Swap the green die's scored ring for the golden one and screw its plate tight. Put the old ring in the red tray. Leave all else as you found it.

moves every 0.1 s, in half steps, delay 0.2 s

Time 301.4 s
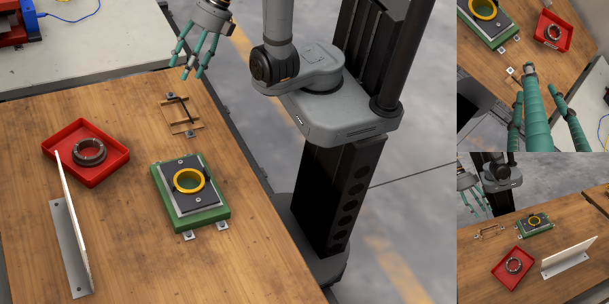C547 R487758560461585465420450466075e539657547

R517584527e481540570
R514576520
R507556510
R503534503
R501514502
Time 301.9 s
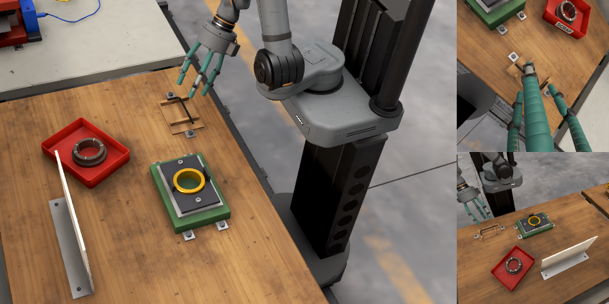C547 R492781567461585464420449467075e532667567

hold
hold
hold
hold
hold
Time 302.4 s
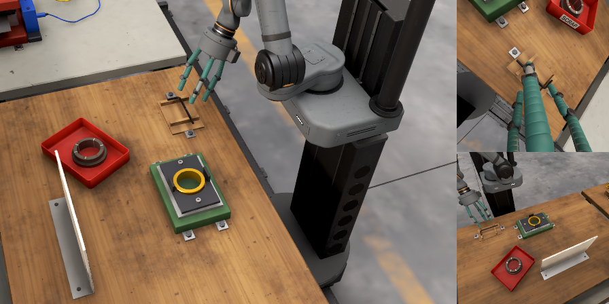C547 R492786568461585465420450466075e531670570

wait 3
R498506496500500500460
R495512494500500500460
R490522492500498500460
R486530489500498500460
R484534485500500500462
R484532485
